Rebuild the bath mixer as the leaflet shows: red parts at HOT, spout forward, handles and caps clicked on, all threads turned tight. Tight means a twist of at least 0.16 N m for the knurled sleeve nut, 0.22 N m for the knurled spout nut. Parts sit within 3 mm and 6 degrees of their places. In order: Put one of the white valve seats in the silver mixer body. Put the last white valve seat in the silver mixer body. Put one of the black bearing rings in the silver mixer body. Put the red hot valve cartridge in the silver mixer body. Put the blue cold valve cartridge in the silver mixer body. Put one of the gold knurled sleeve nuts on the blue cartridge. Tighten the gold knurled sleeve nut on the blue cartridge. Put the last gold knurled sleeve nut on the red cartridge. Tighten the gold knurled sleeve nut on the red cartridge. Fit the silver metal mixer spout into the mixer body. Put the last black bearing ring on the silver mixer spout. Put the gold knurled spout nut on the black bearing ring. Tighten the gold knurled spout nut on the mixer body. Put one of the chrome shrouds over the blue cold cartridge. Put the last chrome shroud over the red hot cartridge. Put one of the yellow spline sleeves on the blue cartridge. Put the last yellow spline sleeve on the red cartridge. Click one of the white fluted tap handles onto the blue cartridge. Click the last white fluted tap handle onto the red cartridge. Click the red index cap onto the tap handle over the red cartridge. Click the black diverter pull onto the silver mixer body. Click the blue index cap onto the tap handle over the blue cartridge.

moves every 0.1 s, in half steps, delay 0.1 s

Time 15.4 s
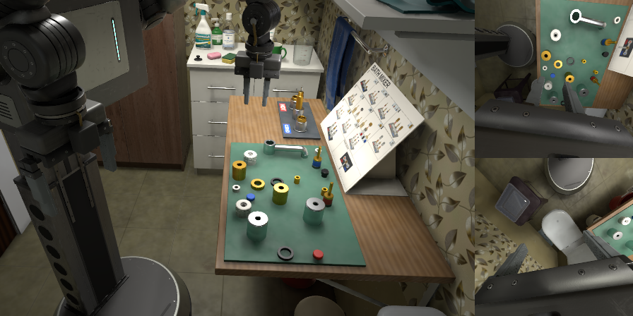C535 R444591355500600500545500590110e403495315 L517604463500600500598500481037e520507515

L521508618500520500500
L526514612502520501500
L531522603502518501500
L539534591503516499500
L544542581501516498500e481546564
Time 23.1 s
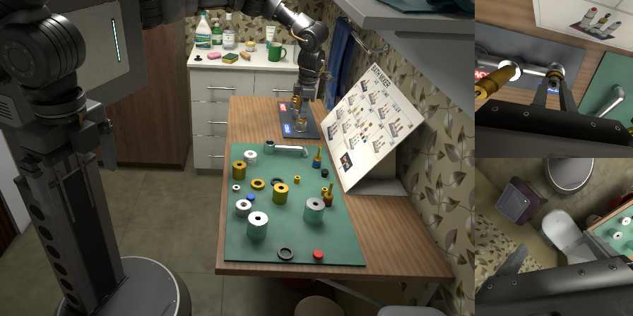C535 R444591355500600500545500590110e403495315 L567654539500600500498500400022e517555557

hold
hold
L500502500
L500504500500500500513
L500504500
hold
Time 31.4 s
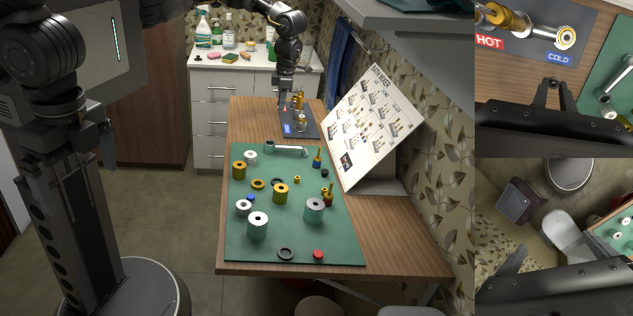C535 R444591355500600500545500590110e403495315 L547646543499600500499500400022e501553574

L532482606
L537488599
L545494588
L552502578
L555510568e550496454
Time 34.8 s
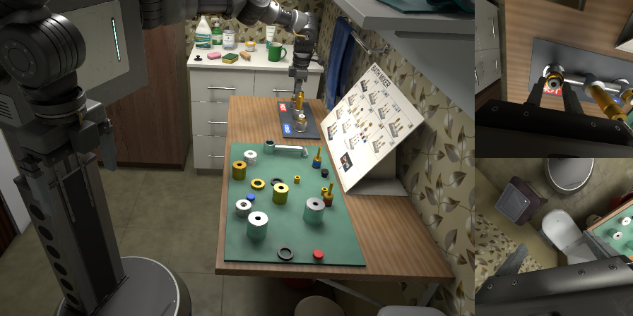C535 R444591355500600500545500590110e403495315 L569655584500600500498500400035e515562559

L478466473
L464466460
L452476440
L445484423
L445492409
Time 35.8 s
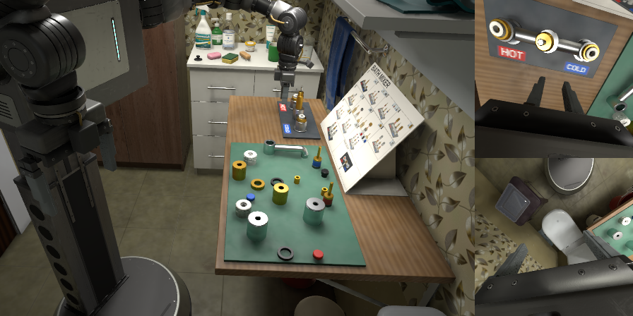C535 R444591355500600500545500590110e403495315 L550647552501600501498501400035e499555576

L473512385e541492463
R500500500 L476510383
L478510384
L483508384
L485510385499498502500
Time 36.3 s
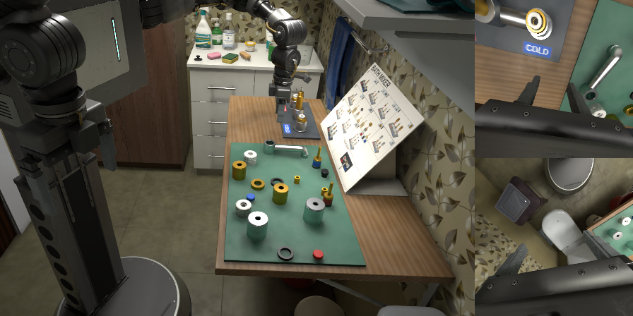C535 R444591355500600500545500590110e403495315 L544650523500600500498500400054e510554566

L489510385
L490510383e556502412
L490510383e552500405
L489510385
L491510385
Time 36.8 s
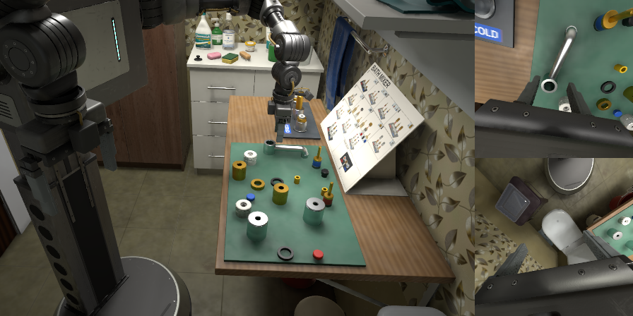C535 R444591355500600500545500590110e403495315 L541652495500600500499500400054e524555545

L491510385
L488512391
L487514402
L488514418
L490512436
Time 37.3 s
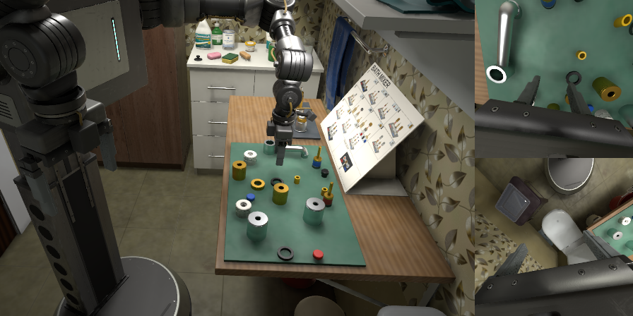C535 R444591355500600500545500590110e403495315 L538655467500600500499500400054e532559521

L491512455e506504454
L496508473
L497504487
L500500496
hold
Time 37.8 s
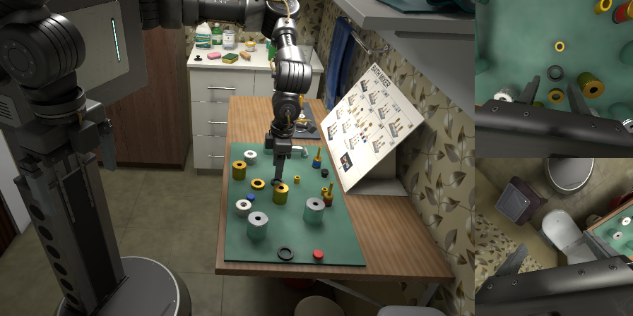C535 R444591355500600500545500590110e403495315 L537658457500600500499500400054e533560510

hold
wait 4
L502516501
L506530501
L504542500
L504542497
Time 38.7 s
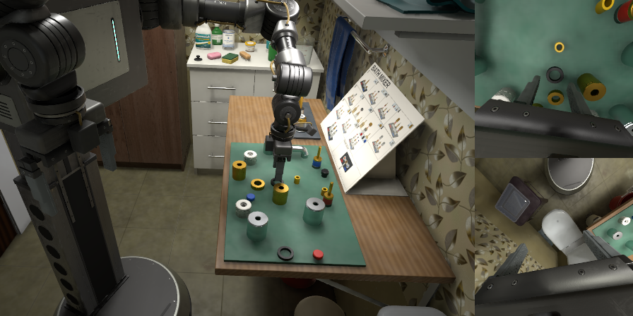C535 R444591355500600500545500590110e403495315 L537660457500600500499500400054e533562510

L501534498
L500522500
L500510500
hold
hold
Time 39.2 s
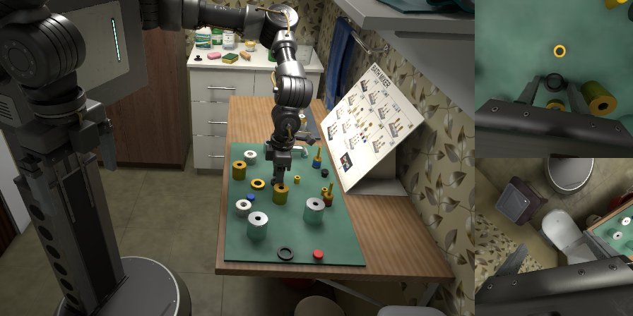C535 R444591355500600500545500590110e403495315 L538668457500600500499500400054e533567508

L500500500500500500477
hold
hold
hold
L499498502
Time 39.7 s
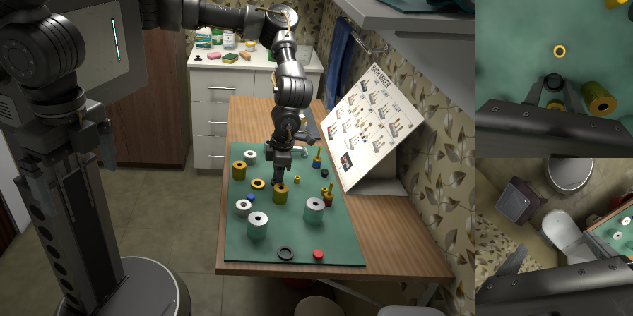C535 R444591355500600500545500590110e403495315 L538668457500600500499500400039e533567508

L500484504
L502468510
L507452526
L512446547
L521450573
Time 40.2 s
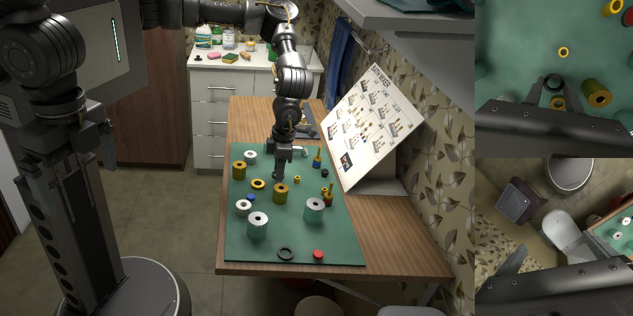C535 R444591355500600500545500590110e403495315 L539661460500600500499500400039e533563512

L527454592
L532460606e478466596
L531464607e475468593
L532466610e469472592
L533466608e466476586
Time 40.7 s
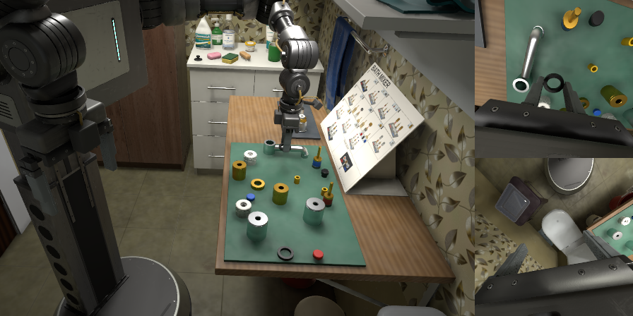C535 R444591355500600500545500590110e403495315 L546650484500600500499500400039e529555533

L532466610
L532466610
L532466610
L533466608
L533464608
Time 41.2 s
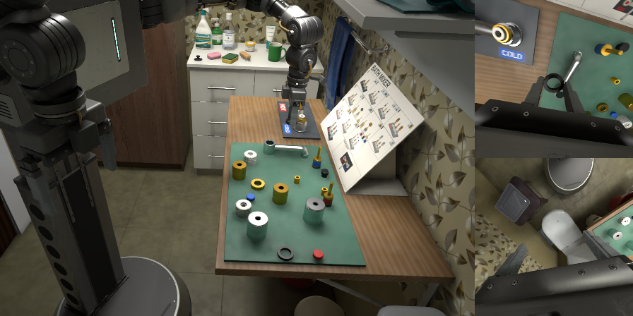C535 R444591355500600500545500590110e403495315 L553642511500600500499500400039e519551553

L533464608500502500500
L533464608
L533466608
L533468608e480486521
L530472605
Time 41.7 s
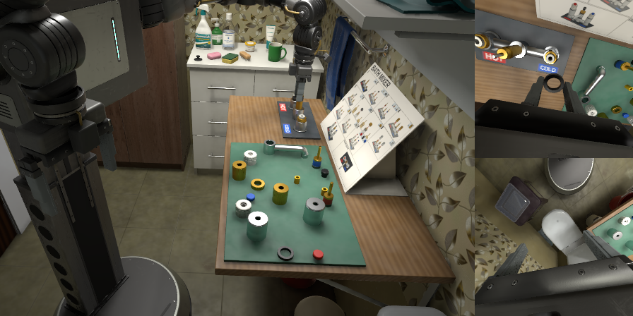C535 R444591355500600500545500590110e403495315 L561633538499600499498499400039e511549564

L528476595
L526484582
L520494566503500499500
L516500548
L511502528
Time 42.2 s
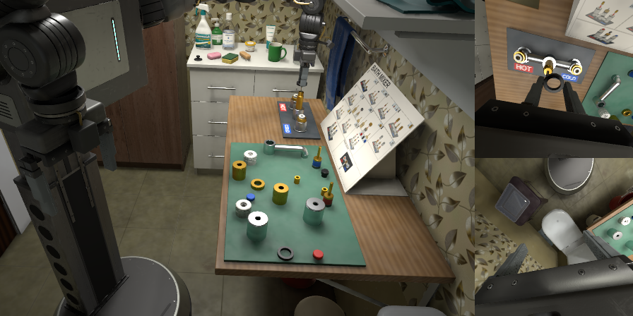C535 R444591355500600500545500590110e403495315 L567629559499600499498499400039e509547566

L504500513
hold
hold
hold
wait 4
L500510500
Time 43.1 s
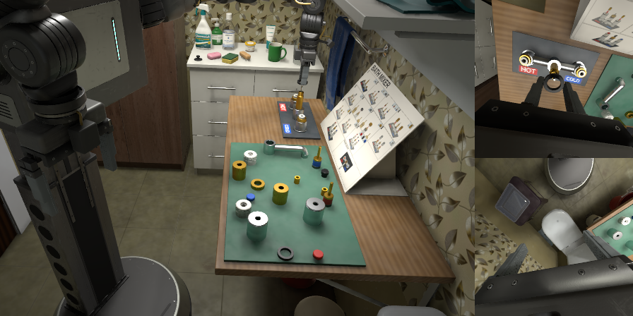C535 R444591355500600500545500590110e403495315 L568629561500600500498500400039e510547565

L500522500
L500536500
L502544501
L500546500
L500540500
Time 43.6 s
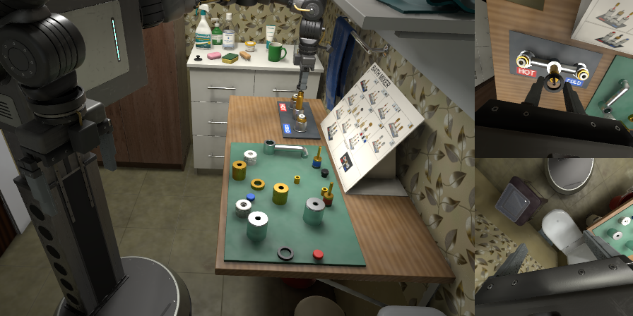C535 R444591355500600500545500590110e403495315 L568636561499600500498500400039e511550565

L500530500
L500522500
L498512499
hold
hold
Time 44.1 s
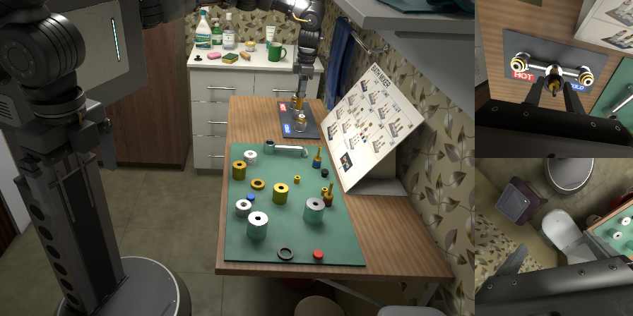C535 R444591355500600500545500590110e403495315 L568643561500600500498500400039e511553564

hold
L500508500
L500518500
L500528500
L500534500
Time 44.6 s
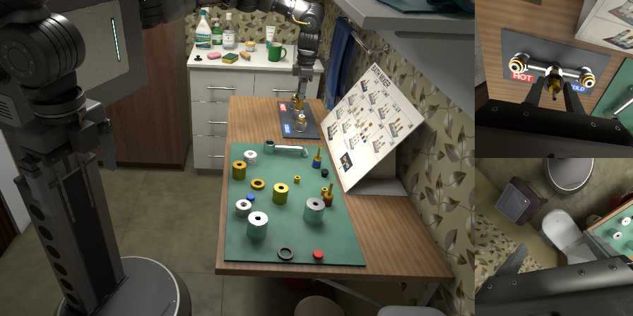C535 R444591355500600500545500590110e403495315 L568645561500600500498500400039e512553564

L500536500
L500532500
L500526500
L500518500
L500510500
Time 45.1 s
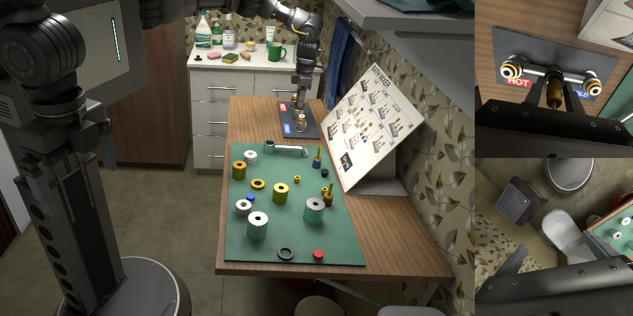C535 R444591355500600500545500590110e403495315 L568653561500600500498500400039e513557562

L500504500
hold
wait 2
L499500502500500500513
hold
hold
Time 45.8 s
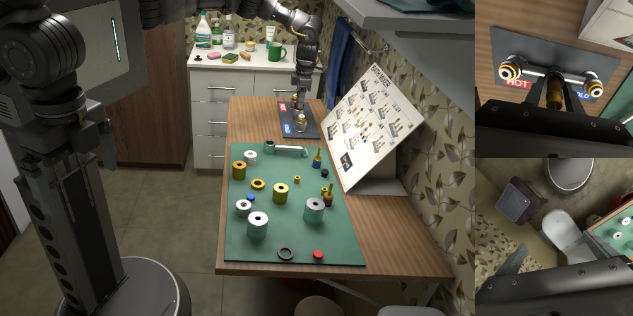C535 R444591355500600500545500590110e403495315 L568654561500600500498500400043e513558562

hold
L500490500
L499474497
L502456496
L503446495
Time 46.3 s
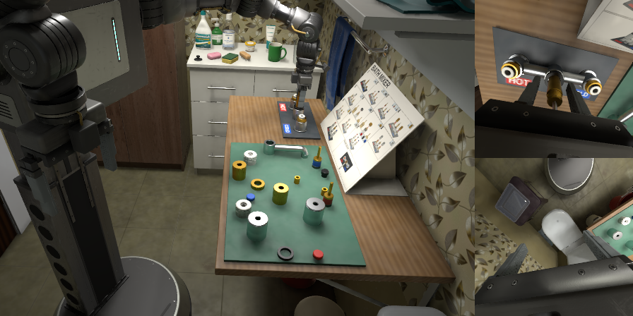C535 R444591355500600500545500590110e403495315 L568651561500600500498500400052e513557562

L507442490
L514444482e508468488
L525448472500502500500
L536454460500506500500
L541466449500510500500
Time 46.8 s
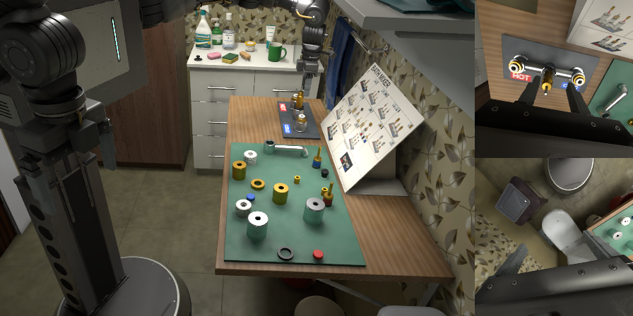C535 R444591355500600500545500590110e403495315 L572637557500600500497500400052e513550561

L546478436500512500500
L544490426502514501500
L543500414500514500500
L540510404500516500500
L535516396500516500500
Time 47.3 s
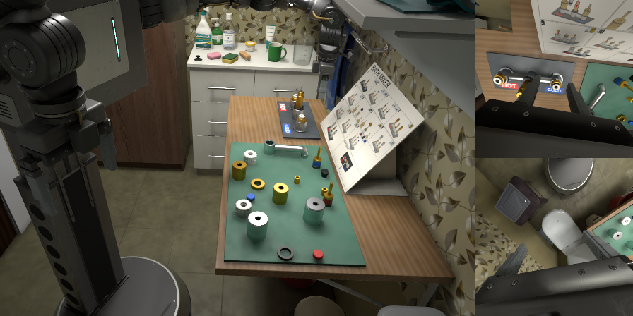C535 R444591355500600500545500590110e403495315 L583634540500600500486500401052e523548546

L527522390500516500489
L518524388500516500500
L509526386500518500500
L501524386500518500500
L493524386500518500500
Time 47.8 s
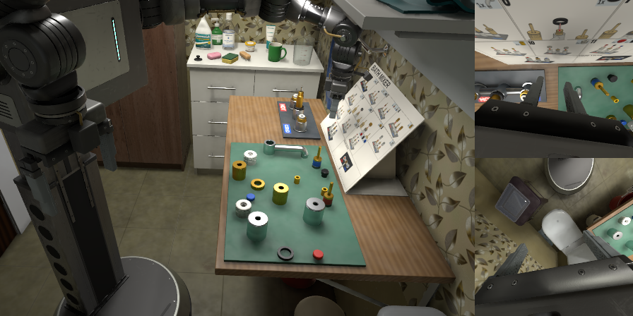C535 R444591355500600500545500590110e403495315 L588640513499600500472500404041e531552527

L486522385498516499500
L482520385498516499500
L477516385500518500500
L476512384500518500500
L473508385500516500500
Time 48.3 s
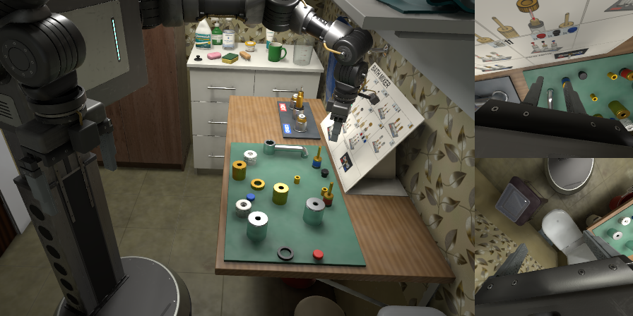C535 R444591355500600500545500590110e403495315 L584645484500600500458500409041e533554513

L471504384498516499500
L470498386500518500500
L469496388500518500500
L471494389500516500500
L472494396500516500500
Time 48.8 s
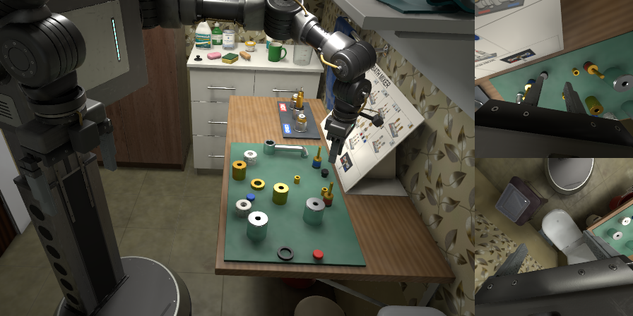C535 R444591355500600500545500590110e403495315 L577645456500600500445500416041e534555495

L475496407500514500500
L478500428498512499500
L481502445498508499500
L486502466
L492502480500502500500
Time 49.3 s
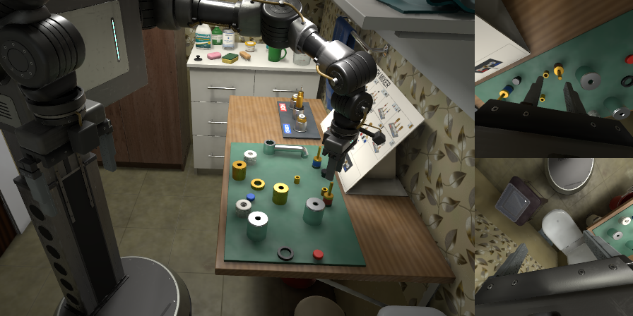C535 R444591355500600500545500590110e403495315 L572645437500600500437500422041e531556479

L497502492500502500500
hold
hold
hold
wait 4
L500516500
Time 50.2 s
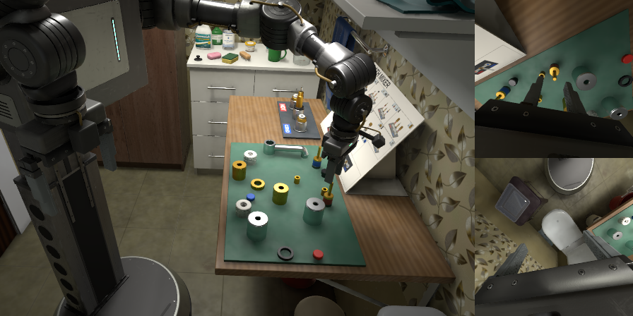C535 R444591355500600500545500590110e403495315 L571645435500600500436500423041e530556476

L501534498
L501554498
L501562498
L502560501
L500550500
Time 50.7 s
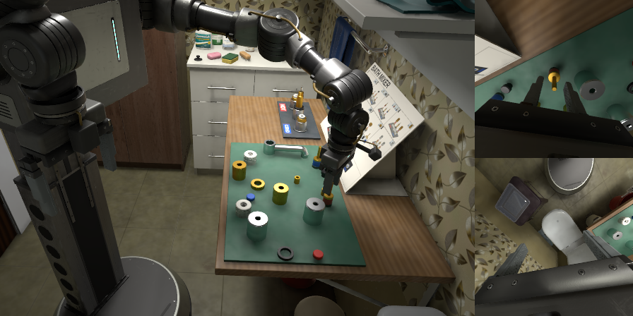C535 R444591355500600500545500590110e403495315 L571656435500600500437500423041e529562473

L500534500
L500522500
hold
L500502500
hold
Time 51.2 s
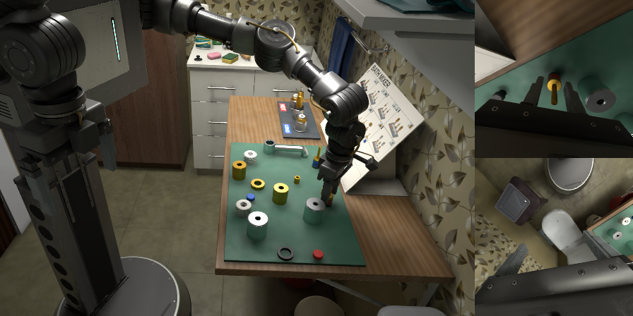C535 R444591355500600500545500590110e403495315 L572662435500600500436500423041e527568470

L499500502500500500476
hold
hold
hold
hold
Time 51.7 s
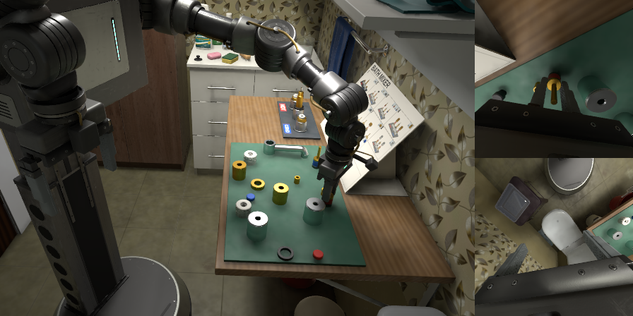C535 R444591355500600500545500590110e403495315 L572662435500600500436500423026e527568471

hold
L500492500
L500478500
L501464503
L504454511
L507454526
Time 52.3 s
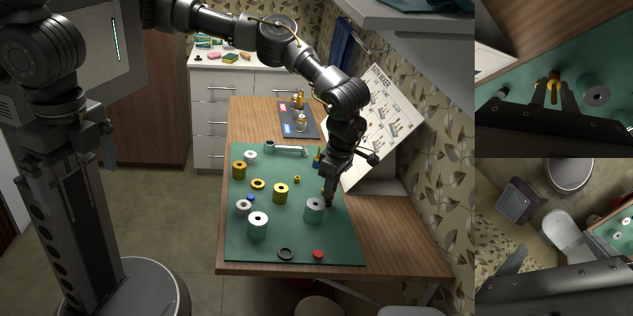C535 R444591355500600500545500590110e403495315 L572658435500600500436500423026e528566472

L512456542
L518464561499498502500
L523470579500492500500e518466570
L525478596500488500500
L524484607500486500500
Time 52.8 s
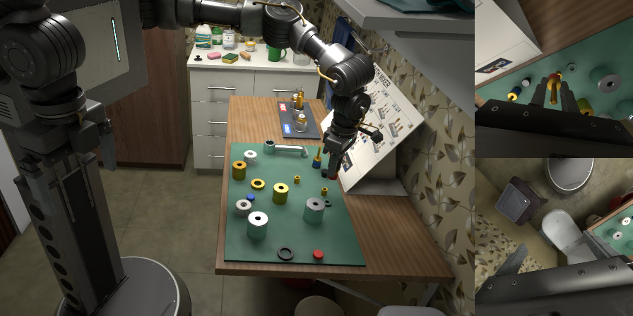C535 R444591355500600500545500590110e403495315 L576649449500600500439500421026e532558485

L522490612499486502500
L522492612500486500500
L519494613502484501500
L515496613502484501500
L511496615500484500500
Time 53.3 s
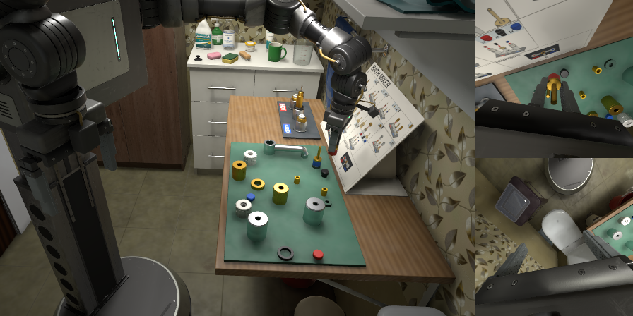C535 R444591355500600500545500590110e403495315 L581646476500600500450500414026e534554506

L509494615500486500500
L508494616500484500500
L507494614500484500500
L505492615500486500500
L501492613500486500500
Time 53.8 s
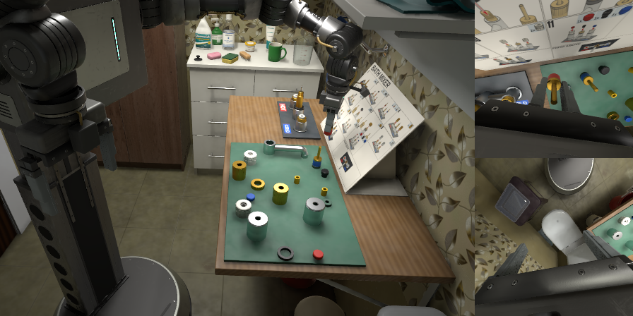C535 R444591355500600500545500590110e403495315 L583645505500600500461499408026e531554526

L499492614500484500500
L496492614503484499500
L495490616503484499500
L494490614500486500500
L491488614500486500500
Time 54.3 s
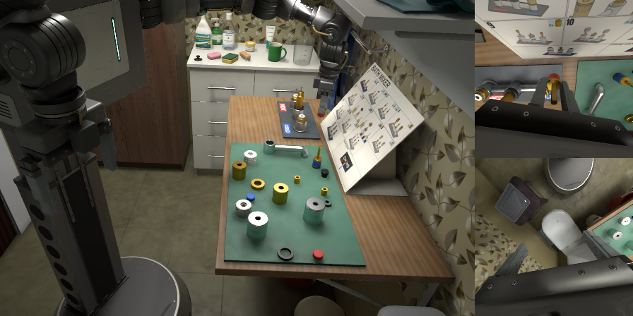C535 R444591355500600500545500590110e403495315 L582643533500600500474500404026e526553541

L488488613500486500500
L485490614500484500500
L481492613500484500500
L477494612502484501500
L473498607503486499500
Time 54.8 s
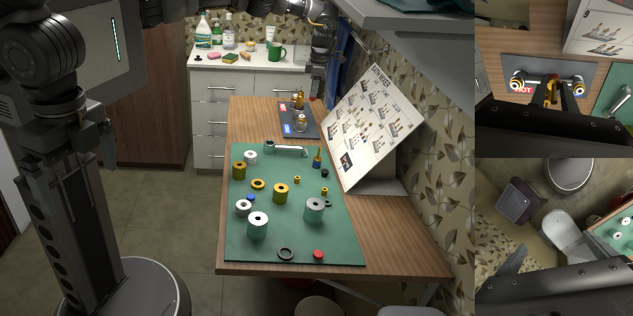C535 R444591355500600500545500590110e403495315 L579641561500600499486499401026e521553550

L470502595501486498500
L466508579500488500500
L467512562500490500500
L471516544
L478514525500496500500
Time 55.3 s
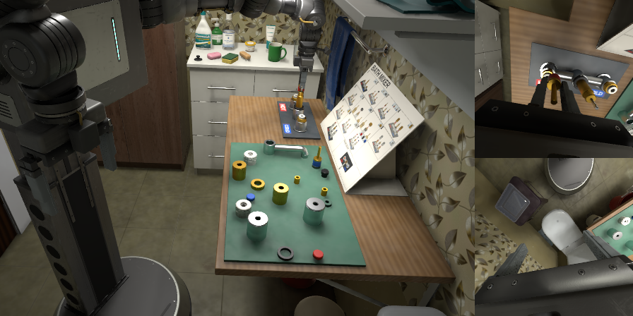C535 R444591355500600500545500590110e403495315 L571643581500600500496500400026e516556557

L487508512
hold
hold
hold
hold
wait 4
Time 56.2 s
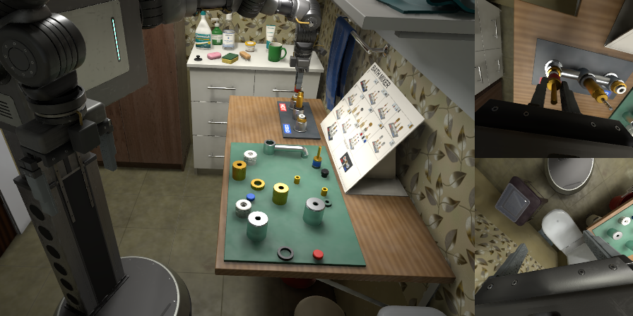C535 R444591355500600500545500590110e403495315 L569644584500600500498500400026e514557561

L497508501
L497516501
L497520501
L500516500
L500510500
hold
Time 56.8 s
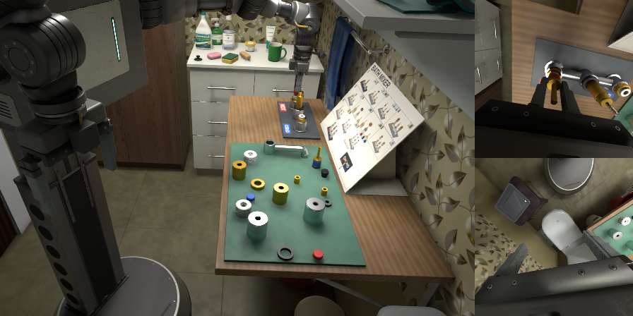C535 R444591355500600500545500590110e403495315 L568648584500600500498500400026e514559560

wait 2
L500498500
hold
L500502500
L500506500500500500513
hold
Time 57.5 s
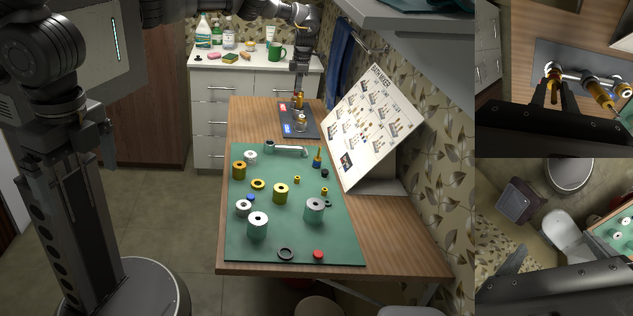C535 R444591355500600500545500590110e403495315 L569649584500600500498500400026e514559560

L500502500
hold
L498498499
L498482499
L500464500
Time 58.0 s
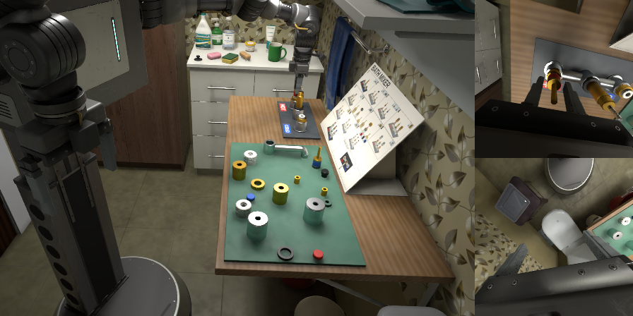C535 R444591355500600500545500590110e403495315 L569649584500600500498500400039e515559560

L501450498
L498446495
L499440484
L501440471
L504446453
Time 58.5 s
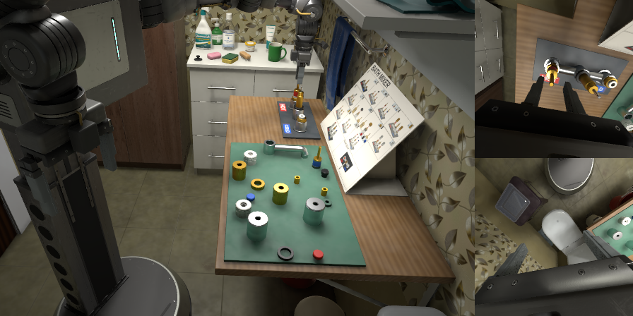C535 R444591355500600500545500590110e403495315 L569636582500600500498500400039e513553562

L506458436
L508472414
L509484397500498500500
L508498387
L509508381500500500503e520494474
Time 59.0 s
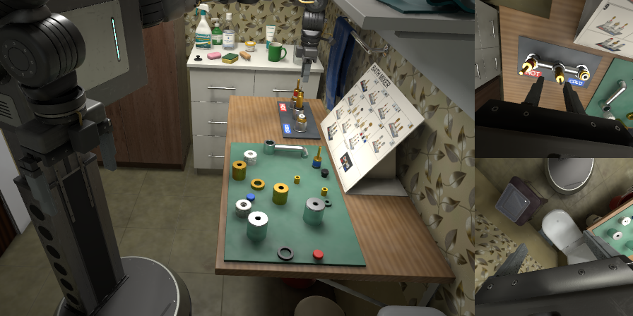C535 R444591355500600500545500590110e403495315 L571628563500600500498500400039e511547564

L507518380499500502500e528490463
L508522383e531490457
L506524382e533498452
L505526384e531502453
L503528383
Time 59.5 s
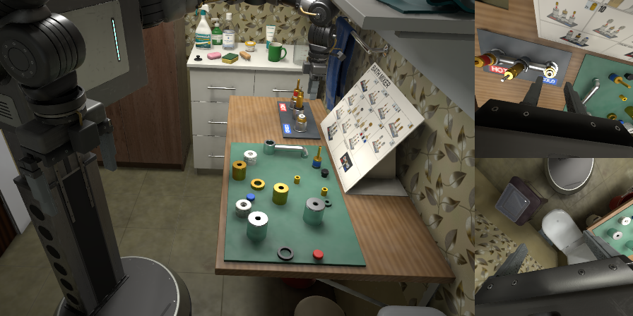C535 R444591355500600500545500590110e403495315 L573633534500600500499500400042e518546555

L503528383
L502526382
L500526381
L496524384
L496522388
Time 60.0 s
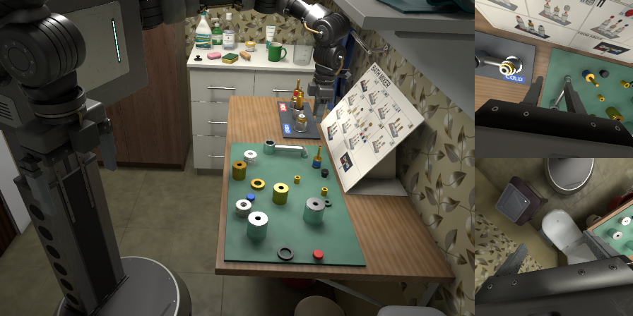C535 R444591355500600500545500590110e403495315 L573640505500600500499500400042e526549539

L495518399
L497516413
L498514434500498500500
L498510450
L499506470
